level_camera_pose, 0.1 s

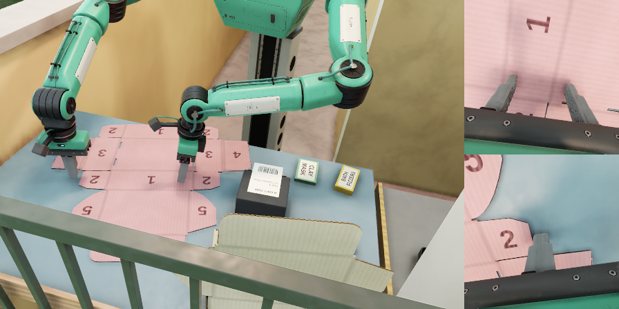R -387 654 721, -1 100 0, -100 -1 -5, 0. L -100 652 752, -18 98 -1, -5 0 100, 70. Base. Camera 1461, 3 62 78, 100 -6 0
R403663430499600500400499495000 L475663438482598499495500600070 B500500500

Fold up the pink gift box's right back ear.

R404667430498600500400498495000 L475667438483599499495500600070
